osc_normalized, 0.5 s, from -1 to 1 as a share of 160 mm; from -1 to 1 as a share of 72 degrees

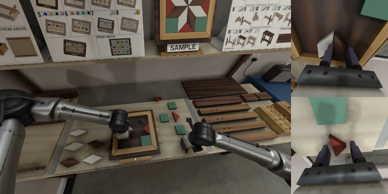R 388 -214 43, 0 0 -100, 28 -96 0, 56. L 412 137 55, 0 0 -100, -98 -21 0, 37. Base. Head 5 51. Camera 236 7 618, 63 6 -78, 9 -100 0

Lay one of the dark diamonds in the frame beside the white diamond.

[-0.001, 0.000, -0.014, 0.000, 0.000, 0.000, 0.41, 0.000, 0.000, -0.009, 0.000, 0.000, 0.000, -0.11, 0.000, 0.000, 0.000, 0.000, 0.000]
